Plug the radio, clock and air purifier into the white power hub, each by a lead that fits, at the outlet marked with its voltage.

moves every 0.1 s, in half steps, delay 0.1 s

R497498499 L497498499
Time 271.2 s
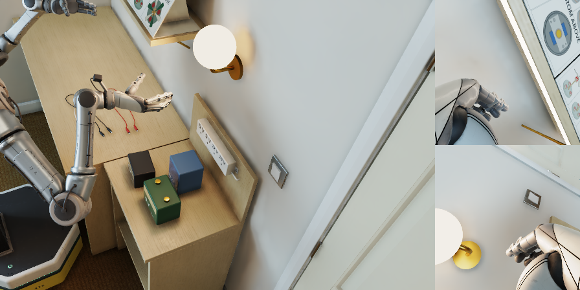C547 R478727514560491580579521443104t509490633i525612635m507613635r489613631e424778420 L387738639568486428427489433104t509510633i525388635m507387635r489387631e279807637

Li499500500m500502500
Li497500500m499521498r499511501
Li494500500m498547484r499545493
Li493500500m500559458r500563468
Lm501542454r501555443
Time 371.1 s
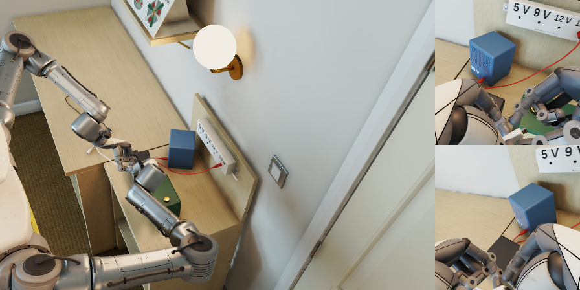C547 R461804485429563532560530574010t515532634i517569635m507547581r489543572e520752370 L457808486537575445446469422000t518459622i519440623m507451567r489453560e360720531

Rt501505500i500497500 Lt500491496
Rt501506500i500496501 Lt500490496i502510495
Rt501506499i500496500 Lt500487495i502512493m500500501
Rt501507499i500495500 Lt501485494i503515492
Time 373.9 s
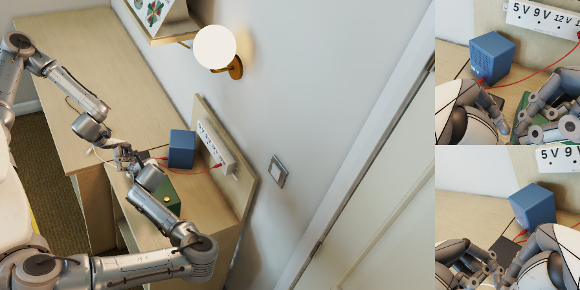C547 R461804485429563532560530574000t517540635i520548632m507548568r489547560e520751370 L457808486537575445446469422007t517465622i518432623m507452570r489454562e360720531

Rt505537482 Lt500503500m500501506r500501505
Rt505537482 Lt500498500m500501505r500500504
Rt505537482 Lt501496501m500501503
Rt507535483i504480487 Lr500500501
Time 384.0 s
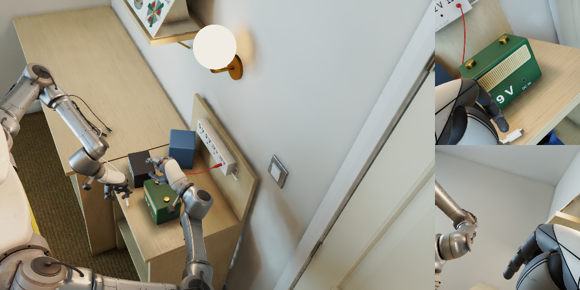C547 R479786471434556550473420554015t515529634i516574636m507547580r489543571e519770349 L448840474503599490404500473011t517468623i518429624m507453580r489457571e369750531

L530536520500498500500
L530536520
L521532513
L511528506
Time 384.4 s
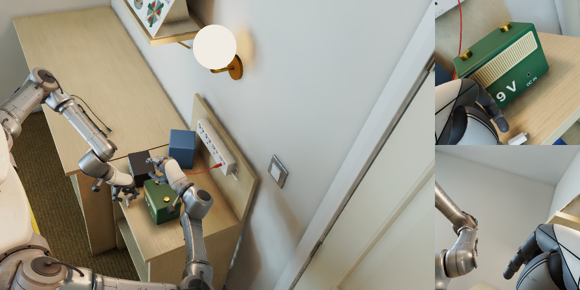C547 R479786471434556550473420554015t515529634i516574636m507547580r489543571e519770349 L455848478503599489404500473011t517468623i518429624m507453580r489457571e373754530

L503526501
L499522498
L498514496
hold
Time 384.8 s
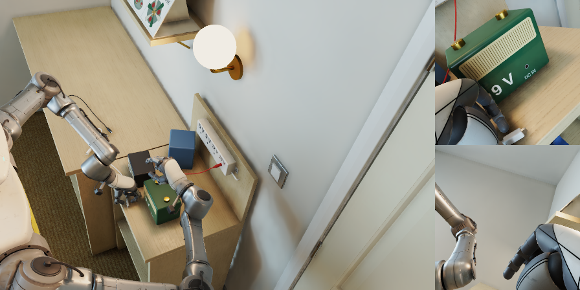C547 R479786471434556550473420554015t515529634i516574636m507547580r489543571e519770349 L456853479503599489404500473010t517468622i518430623m507453580r489457571e374758529

hold
Lt500497500i500502501
Lt501495500i501503501
hold
Lt501495500i500504500
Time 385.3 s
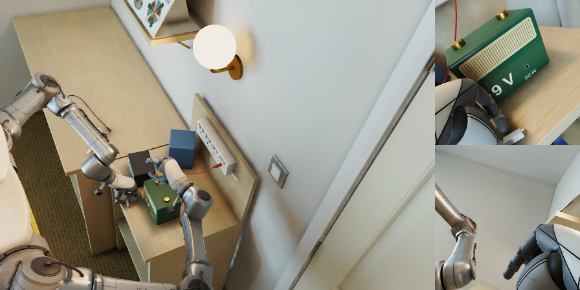C547 R479786471434556550473420554015t515529634i516574636m507547580r489543571e519770349 L456853479503599490404500473008t517466622i518430623m507453580r489457571e374758529

L497502497t501495500i500504500
Lt501495500i500504501
Lt501495500i500504501
Lt501496500i500504501
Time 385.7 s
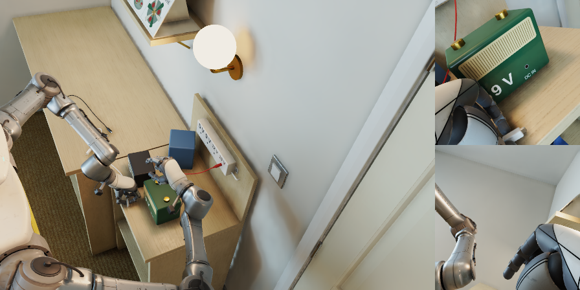C547 R479786471434556550473420554015t515529634i516574636m507547580r489543571e519770349 L456853479503599490404500473000t518460622i519435623m507453580r489457571e374758529

Lt500499500i500504500
Lt500492497i501507497m500500499r500500499
Lt502484493i503515492m500500497r500500497
Lt503477488i505521487m500500496
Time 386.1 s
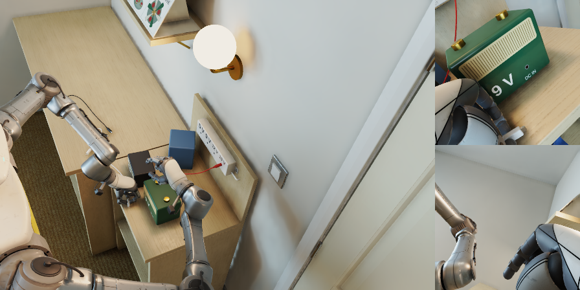C547 R479786471434556550473420554015t515529634i516574636m507547580r489543571e519770349 L456853479503599490404500473000t518458622i519437623m507453580r489457571e374758529

Lt502478488i504520488r500500497
Lt502477488i504521488m500500497r500500497
Lt502478490i504520489m500500497r500500497
Lt502479490m500500497r500500497
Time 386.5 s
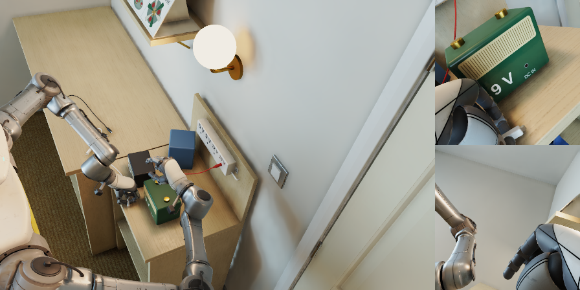C547 R479786471434556550473420554015t515529634i516574636m507547580r489543571e519770349 L456854479503599490404500473000t519456621i520438622m507453576r489457567e374758528

Lt502479490m500500497r500499497
R496500500508496499500 L499488498t502479490m500500497r500499497
R490502502519490494500 L499466498t502479490m500500497r500499497
R486504504525484492500 L499446498t502479489m500500497
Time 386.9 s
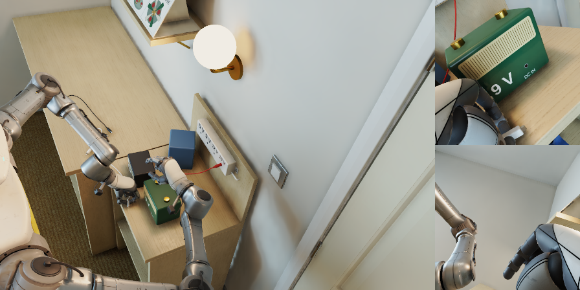C547 R479786471434555550472419552015t515529634i516574636m507547580r489543571e518771349 L455853479503599490404500473000t519455621i519438622m507453572r489456563e374758529

R484504504528482490500 L499438498498498501500t502479489m500499498r500499498
R484504504530482489500 L500430500494494507500t502479489m500499498
R484504504528482490500 L501422502490490513500t502479489m500499499r500498499
R485504506528480490500 L502414504485486517500t502479489m500499499
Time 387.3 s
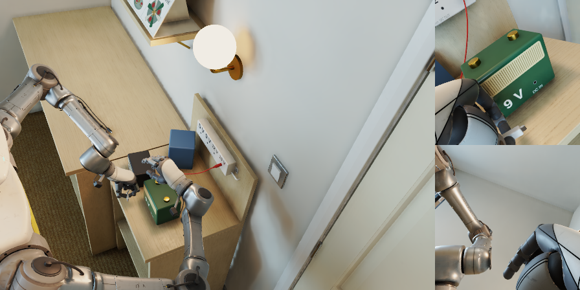C547 R476787472431549553461413530015t515529634i516574636m507547580r489543571e515776356 L455840479502599488404498471000t519455621i519438622m507452569r489455561e373749531

R485504506528480490500 L500410506481482521500t502479489
R485504506528482490500 L499416509477480523500t502479489
R484504504528482490500 L499426509474480522500t502479489
R484504504528482490500 L501438508474480520500t502479489
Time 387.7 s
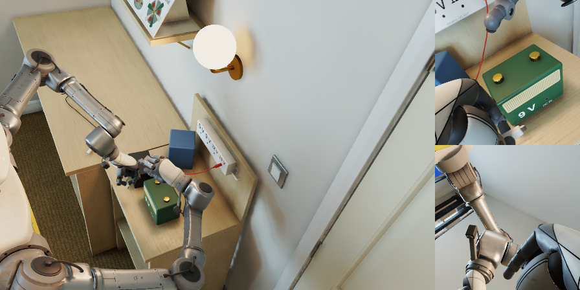C547 R473788474427543553452412505015t515529634i516574636m507547580r489543571e511777366 L455822480490596475410481460000t519455621i519438622m507451568r489453560e373734532

R485504506528482490500 L500446506473480518500t502479489
R485504506528482490500 L499454507471480519500t502479489
R485504506528482490500 L497460508472480516500t502479490
R484504504527482491500 L498464510471480514500t502479490
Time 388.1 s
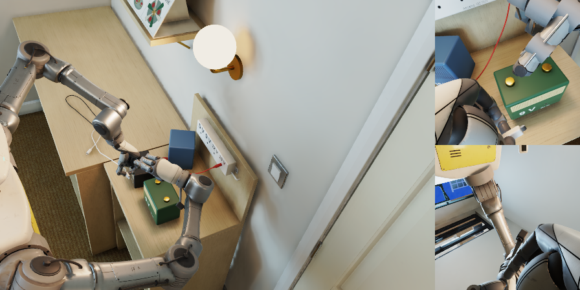C547 R470789476423537552447418480015t515529634i516574636m507547580r489543571e507777376 L455810481483587454421460453000t519455621i519438622m507451568r489453560e370728532

R484502504526482489500 L497466508471480514500t502479489e487496499
R490502502518488492500 L497468508471482514500t502479489e491496499
R496498500507494497500 L498468505471482514500t502479489e487506501
L498470505471480514500t502479490e487510501
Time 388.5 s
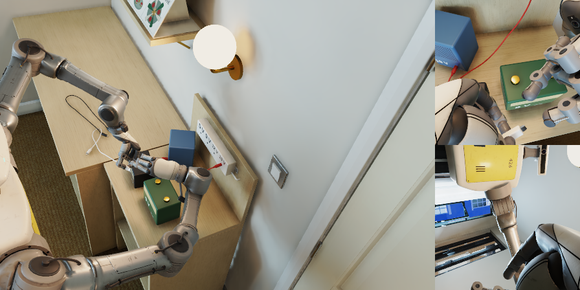C547 R467790477419532549446426459015t515529634i516574636m507547580r489543571e503776385 L454802483482574435433442453000t519455621i519438622m507451568r489453560e366726532

L495474504473482513500t502481491i503519490e487508501
L497478503480488509500t502482492i503518491
L498490501491494504500t501484493i502516492
L499496498t501490496i501510495m500500499r499500499
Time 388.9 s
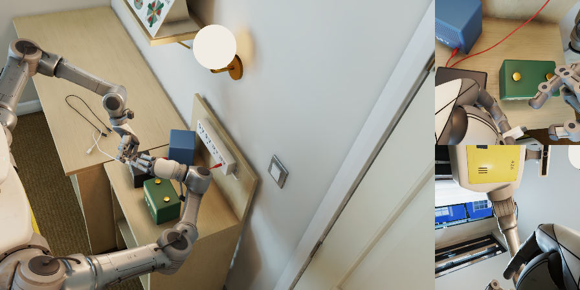C547 R467790478419532548446427458015t515529634i516574636m507547580r489543571e502775386 L454796484486558420445428458000t519455621i520438623m507451568r489453560e364727532

Lt501491497i501509496
Lt501491496
Lt501490496
hold
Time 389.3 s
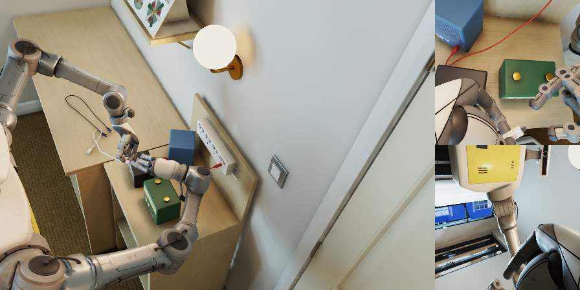C547 R467790477419532548446427458015t515529634i516574636m507547580r489543571e502776386 L454796484486557419445428458000t519456622i519437623m507451567r488453559e363727532

L498500496
hold
hold
L498498496
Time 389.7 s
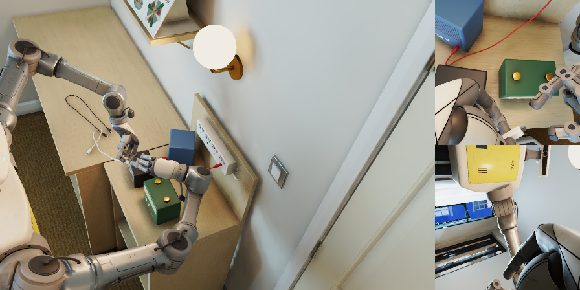C547 R467790478419532548446427458015t515529634i516574636m507547580r489543571e502776386 L453796484486557419445428458000t519456622i519437623m507451567r488453559e363727532

hold
R497500497
R484506503497504499500
R470512511496508500500
R471512512496508500500
R474510511
